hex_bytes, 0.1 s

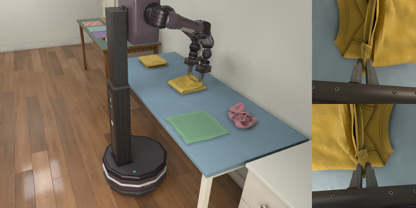R 353 835 1806, -13 99 -6, 89 14 44, 7. L 284 834 1947, -13 99 -6, -89 -14 -43, 7. Base. Camera 1686, 1 50 87, 100 -2 0

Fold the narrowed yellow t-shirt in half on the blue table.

80581F8398187F881AEEF8087E68387EF7FA7FFEDF800800800
